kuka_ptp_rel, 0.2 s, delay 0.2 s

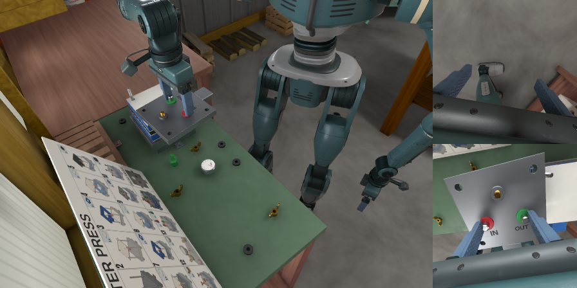R joints 77 51 -69 109 -94 103 77, 437 -226 1077, -1 0 -100, -37 -93 0, 77. L joints 6 35 -93 50 -162 15 -25, 97 327 495, -1 -1 -100, 99 -17 -1, 110. Torso joints 487. Camera 853 134 1533, -55 -35 -75, -46 88 -7

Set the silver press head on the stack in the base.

R: PTP_REL {A1 -2.10, A2 8.31, A3 1.21, A4 3.57, A5 1.02, A6 -1.79, A7 -3.00}
R: GRIP(67.5)
